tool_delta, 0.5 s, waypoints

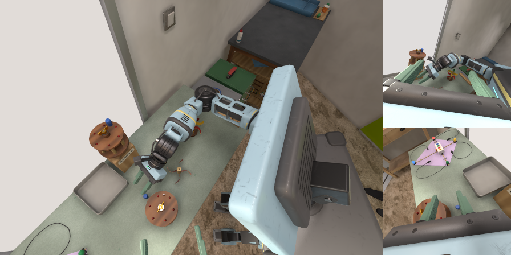R -169 730 152, -51 65 -56, -67 9 73, 44. L -21 460 -16, -21 12 97, 97 -10 22, 110. Base. Camera 1757, 4 86 51, 100 -5 0

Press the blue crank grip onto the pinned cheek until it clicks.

R402525586501510484500 L500500500 B500500500
